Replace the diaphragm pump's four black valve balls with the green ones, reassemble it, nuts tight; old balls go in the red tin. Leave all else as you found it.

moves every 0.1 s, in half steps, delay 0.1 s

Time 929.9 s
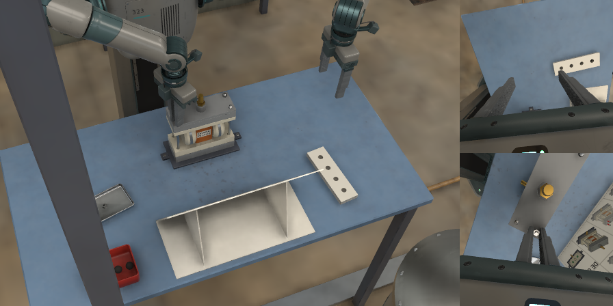C554 R475839527500600500566500425013e398734527 L586829558500600500536500407098e607785637

R498498500500500500509
hold
hold
R498498502500480500500
R498498502500442500500
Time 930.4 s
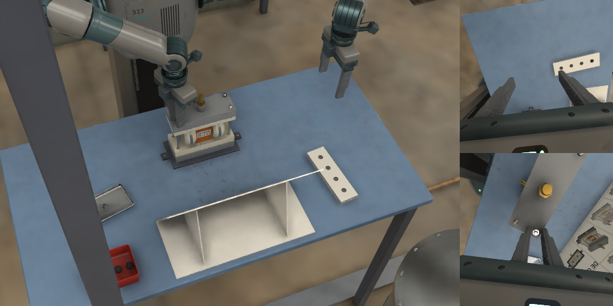C554 R475839526500600500566500425022e398734527 L586829558500600500536500407098e607785637

R496500501500406500500
R496500501500386500500
R496500501500378500500e486550458
R498498502500378500500
R498498502500398500500
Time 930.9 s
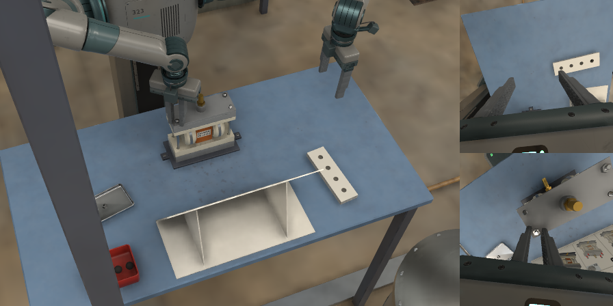C554 R475839526499600500600501491022e395743519 L586829558500600500536500407098e607785637

R498498502500434498500
hold
hold
R498498502500498500485
hold
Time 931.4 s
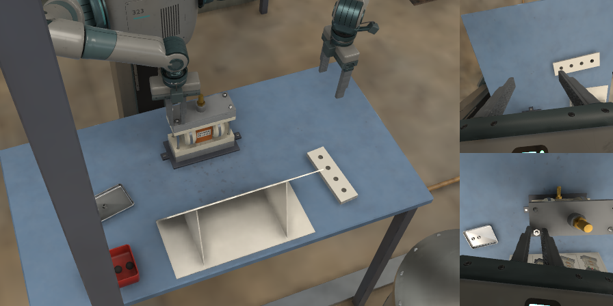C554 R475839526500600500598500520022e394746516 L586829558500600500536500407098e607785637

hold
hold
R498500502500514500500
R498500502500538500500
R498500502500560500500
R498500502500574500500e511470522
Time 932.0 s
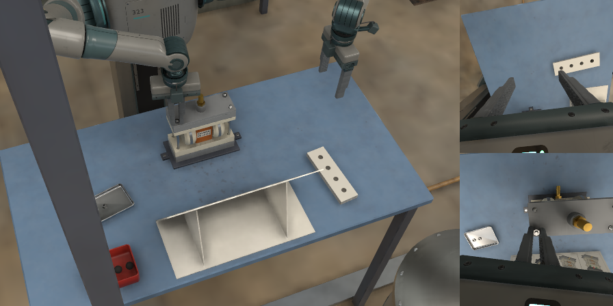C554 R475839526500600500599500514013e394746516 L586829558500600500536500407098e607785637

R498500502500564500500
R498498502500542500500
hold
R498498500
hold
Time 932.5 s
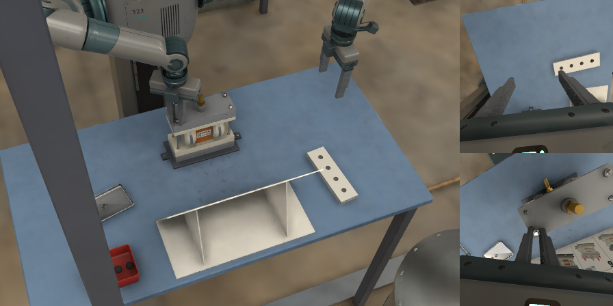C554 R475839526500600501597500477014e395741520 L586829558500600500536500407098e607785637

hold
R498498500498502500510
R498498500498500500508
hold
hold
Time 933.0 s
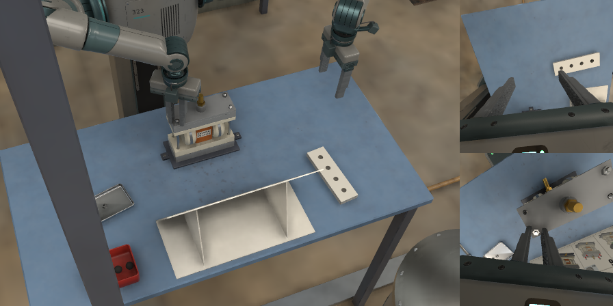C554 R475839526500600500597500476022e396741520 L586829558500600500536500407098e607785637

R492486499500502500500
R487460494500508500500
R467452477500514498500
R440464453500524498500
R417498434500530500500
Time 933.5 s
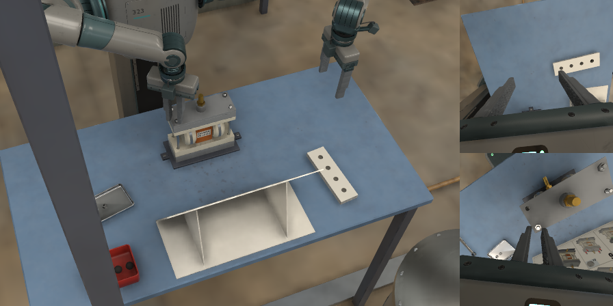C554 R472834524500600500596500472022e393739521 L586829558500600500536500407098e607785637

R402532419500536500500
R400558419500536500503e417552472
R400574419500538500500e414574463
R402580423500538502500e411596455
R402582423500538502500e413600459
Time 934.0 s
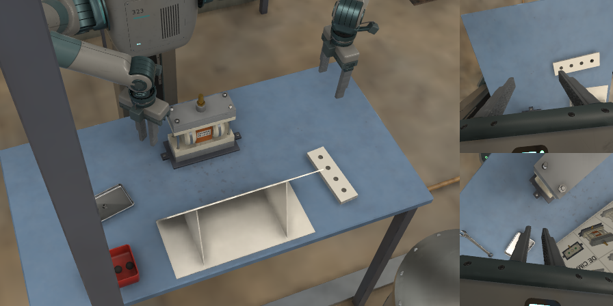C554 R454842508501600501586500449025e375746518 L586829558500600500536500407098e607785637

R404584422498538502500e412604465
R404584422498538500500e419602474
R406584424498538500500e420606480
R408580426500536500500e429590490
R415574433500534502500e440576495
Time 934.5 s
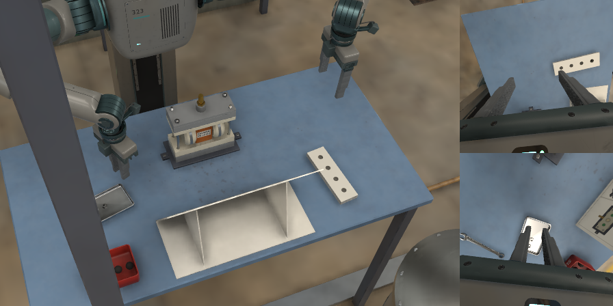C554 R435859492501600501569500428025e356767511 L586829558500600500536500407098e607785637

R428564441498530502500e452570497
R445548458498522502500e464560497
R469528475e478542497
R485510490
hold
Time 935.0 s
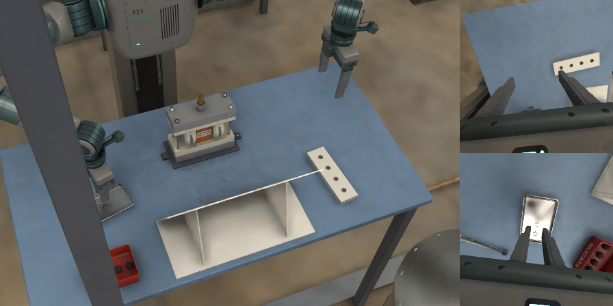C554 R423870482500600501556500417025e346781511 L586829558500600500536500407098e607785637

hold
hold
R500518502
R502538502
R502558502
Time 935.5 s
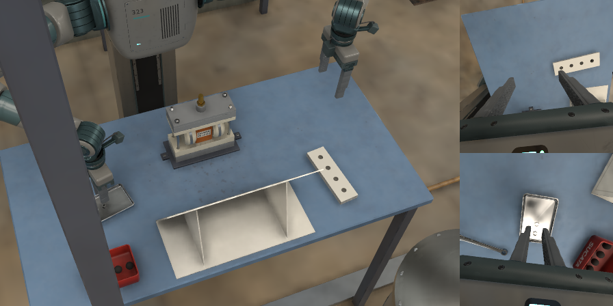C554 R423872482500600500556500417025e345782511 L586829558500600500536500407098e607785637

R500564502
R498558502
R498546502
R500526502
hold
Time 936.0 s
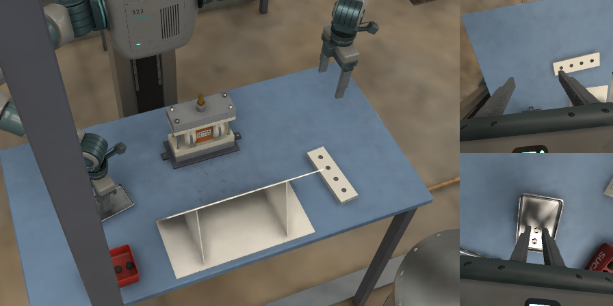C554 R423883482500600500556500417025e347787509 L586829558500600500536500407098e607785637

hold
hold
R498498502500500500482
hold
hold
hold
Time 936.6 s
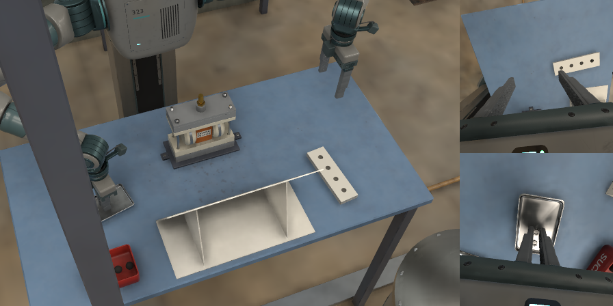C554 R423884482500600500556500417012e347788508 L586829558500600500536500407098e607785637

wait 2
R503472505500480500500e506484501
R511446508500456500500e503470505
R528422518500422498500
R544418531500398500500
R557420540500382500500
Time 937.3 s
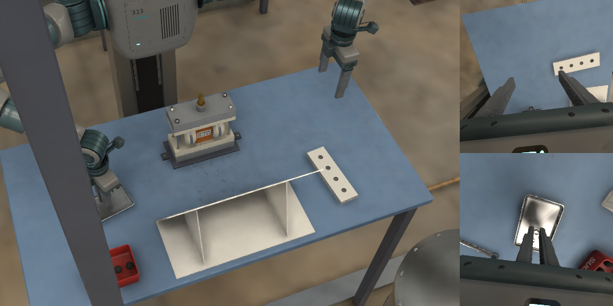C554 R425878483500600500571500430012e347785509 L586829558500600500536500407098e607785637

R564424546500376500500e544466490
R568426548502374500500e550466489
R568426548502374500500e552466489
R568428548502374500500e556470488
R568428548502374500500e556474488
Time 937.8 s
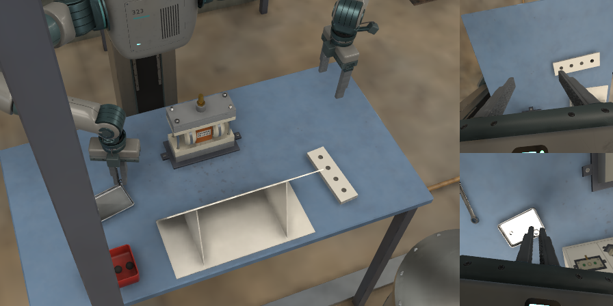C554 R437862491500600500600500508012e356778507 L586829558500600500536500407098e607785637

R568428548502374498500e558474490
R570430548502372498500
R570430548500372498500
R570430550500372500500
R570430550500374500500e570480492
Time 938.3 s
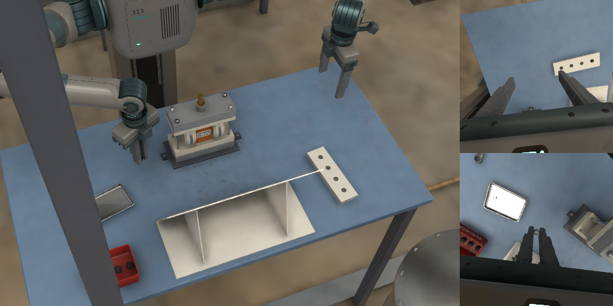C554 R452848501500600500556500583012e367772506 L586829558500600500536500407098e607785637

R570432550502374500500e576480493
R574436551502374500500e578484493
R575442553502374500500e584488494
R579454556500372500500e590496493
R583466558500372498500e594504493
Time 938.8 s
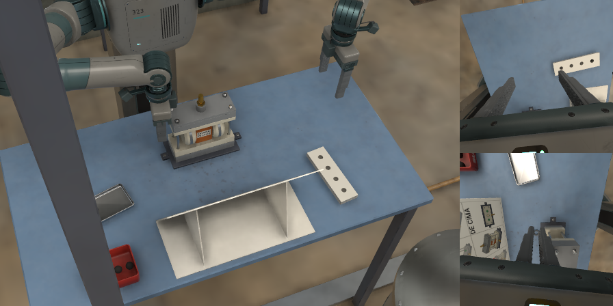C554 R467835511499600500471500596012e382768504 L586829558500600500536500407098e607785637

R586478561500372498500e600512494
R588486561502374500500e604514497
R588490561502374500500
R588490561502374500500
R588490563500374498500
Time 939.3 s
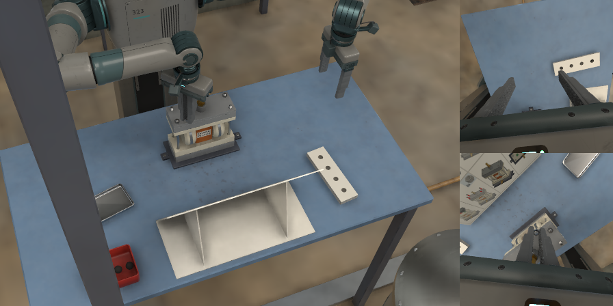C554 R484830522499600500407499537012e402769504 L586829558500600500536500407098e607785637

R588490563500372498500
R588490563500372498500e609524518
R586490561500374500500e608520523
R583490558500382500500e601516529
R573492553500394498500
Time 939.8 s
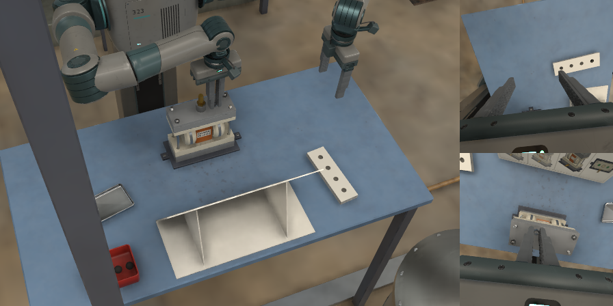C554 R503828535500600500413500450012e424773506 L586829558500600500536500407098e607785637

R549494537500426498500
hold
hold
R498498502
hold
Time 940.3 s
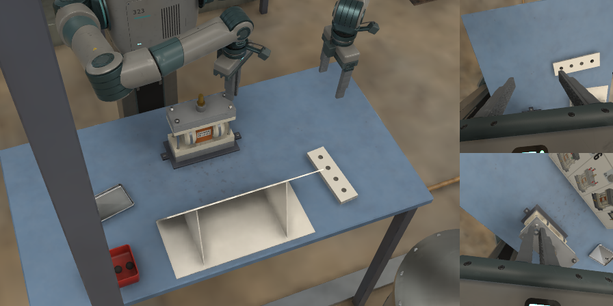C554 R513827542500600500447500415012e436776510 L586829558500600500536500407098e607785637

hold
R498518500
R498536500
R496548497
R496546499
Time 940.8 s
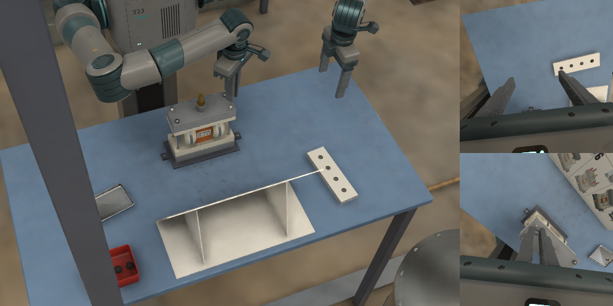C554 R513830542500600500447500415012e436778509 L586829558500600500536500407098e607785637

R496536499
R498524502
R498516502
R498512502
R498508502
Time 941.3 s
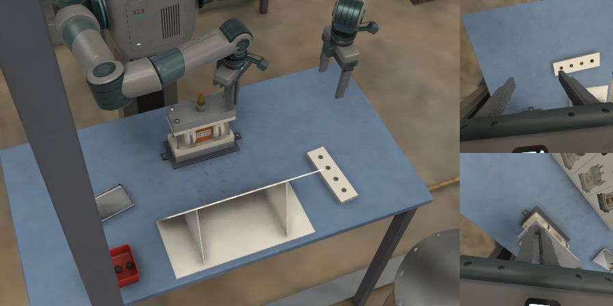C554 R513837541500600500447500415012e436782508 L586829558500600500536500407098e607785637

hold
hold
R500502502500542500500
R498502502500586500500
R500502502498624500500e495470507
